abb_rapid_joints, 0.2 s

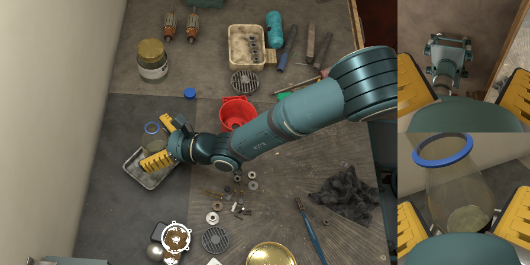R joints 57 50 -29 89 -141 42 -2, 149 -864 102, -23 -91 -33, -97 25 -1, 87. L joints -33 42 -1 86 -18 64 42, 530 -79 310, 0 0 -100, 0 -100 0, 87. Torso joints 183. Camera 572 -728 921, -49 -3 -87, -7 100 0
T_ROB_R: MoveAbsJ [56.8,50.0,-28.9,89.3,-140.5,42.2,-2.2], vmax, fine, tool0;
T_ROB_R: g_MoveTo 87.1;
T_ROB_L: MoveAbsJ [-33.5,41.9,-1.3,86.4,-17.8,63.9,41.9], vmax, fine, tool0;
T_ROB_L: g_MoveTo 87.0;
Set_torso [183.3];

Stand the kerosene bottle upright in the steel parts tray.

T_ROB_R: MoveAbsJ [55.3,48.2,-28.9,92.9,-140.7,44.0,-1.8], vmax, fine, tool0;
T_ROB_R: g_MoveTo 87.2;
T_ROB_L: MoveAbsJ [-33.4,41.8,-1.3,86.4,-17.8,63.8,41.9], vmax, fine, tool0;
